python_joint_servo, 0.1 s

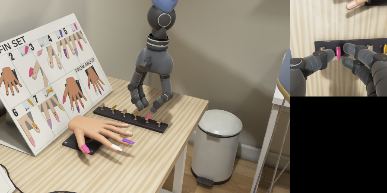R joints 120 30 -126 133 -55 0 -139, 578 -96 75, 9 7 -99, 83 -56 4, 15, tips 0 -19 177, 15 18 178, -15 18 178. Torso joints 614. Base. Camera 671 780 599, -8 -87 -49, -100 7 4
arm.servo_j([2.094, 0.518, -2.203, 2.314, -0.956, 0.002, -2.430])
arm.gripper.move(0.015)
arm.move_thumb(0.000, -0.019, 0.177)
arm.move_index(0.015, 0.018, 0.178)
arm.move_middle(-0.015, 0.018, 0.178)
torso.move(0.614)
base.move(0.000, 0.000, 0.000)

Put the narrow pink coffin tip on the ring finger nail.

arm.servo_j([2.088, 0.460, -2.214, 2.274, -0.999, 0.075, -2.459])
arm.move_middle(-0.015, 0.018, 0.179)
